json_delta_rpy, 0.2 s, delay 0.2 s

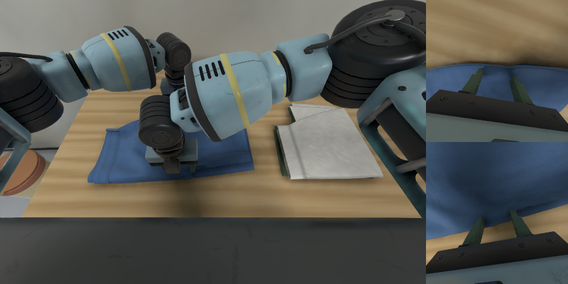R 378 93 821, 0 0 -100, 5 -100 0, 56. L 607 102 817, 0 1 -100, 5 -100 -1, 59. Base. Head 0 58. Camera 198 0 1250, 53 0 -85, 0 -100 0

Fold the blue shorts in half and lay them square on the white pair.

{"right": {"position": {"x": 0.5, "y": 0.1, "z": -4.2}}, "left": {"position": {"x": -0.8, "y": 0.1, "z": -4.0}}}
